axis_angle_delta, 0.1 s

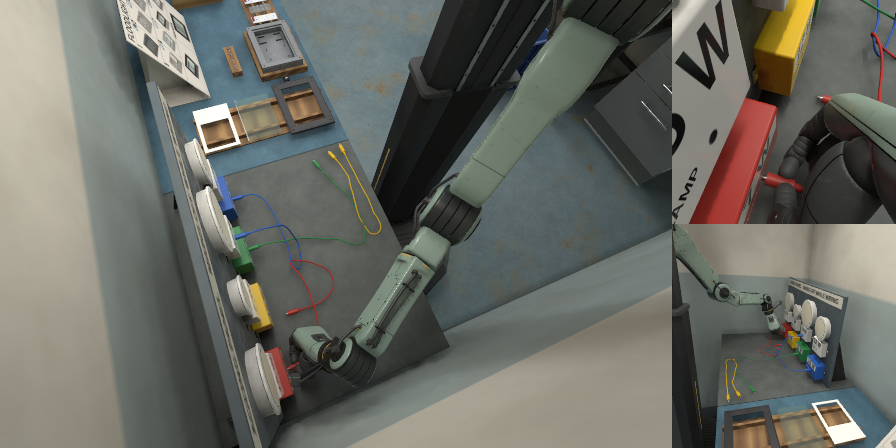R 437 -549 37, 42 -38 -83, -90 -7 -42, 0, tips 21 43 129, 25 66 132, 8 54 76, -13 52 68. Base. Camera 430 -509 946, -35 15 -92, 24 97 7

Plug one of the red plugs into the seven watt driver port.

position: 0.3 -0.8 0.2; rotation: -0.69 -0.38 0.62 0.4; thumb: 0.4 1.8 -1.0; index: 0.3 -1.9 -1.2; middle: 0.0 0.0 0.0; ring: 0.0 0.0 0.0
base: 0.0 0.0 0.0
